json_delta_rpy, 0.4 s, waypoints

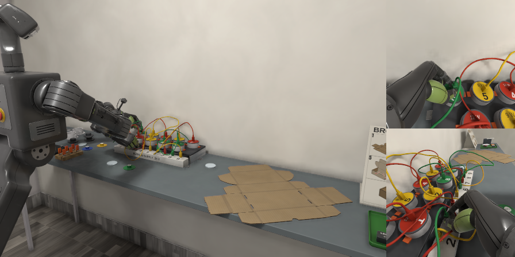R 578 -22 855, 67 -3 -74, 3 -100 6, 0, tips 16 36 124, 16 56 126, 7 45 63, -11 43 56, -22 42 51. L 726 69 898, 17 -64 -75, -97 -24 -1, 0, tips 17 -37 124, 16 -58 126, 6 -45 63, -10 -43 56, -22 -42 51. Base. Camera -522 -1027 1339, 83 49 -26, 51 -86 0

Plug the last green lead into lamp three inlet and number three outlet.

{"right": {"position": {"x": 1.0, "y": 0.4, "z": -12.3}, "rotation": {"roll": -4.2, "pitch": -1.2, "yaw": 5.0}, "thumb": {"thumb_x": 3.0, "thumb_y": 33.5, "thumb_z": -16.0}, "index": {"index_x": 7.0, "index_y": -35.0, "index_z": -19.0}, "middle": {"middle_x": 0.0, "middle_y": 0.0, "middle_z": -0.1}, "ring": {"ring_x": -0.2, "ring_y": 0.1, "ring_z": -0.4}, "little": {"little_x": 0.8, "little_y": -0.9, "little_z": 0.8}}, "left": {"position": {"x": -2.1, "y": -0.5, "z": -4.6}, "rotation": {"roll": 0.4, "pitch": 0.4, "yaw": -0.1}, "thumb": {"thumb_x": 2.4, "thumb_y": -27.9, "thumb_z": -12.8}, "index": {"index_x": 5.6, "index_y": 29.0, "index_z": -14.1}, "middle": {"middle_x": -0.1, "middle_y": 0.0, "middle_z": 0.2}, "ring": {"ring_x": -0.4, "ring_y": 0.5, "ring_z": -0.6}, "little": {"little_x": 0.4, "little_y": 0.0, "little_z": 0.1}}}
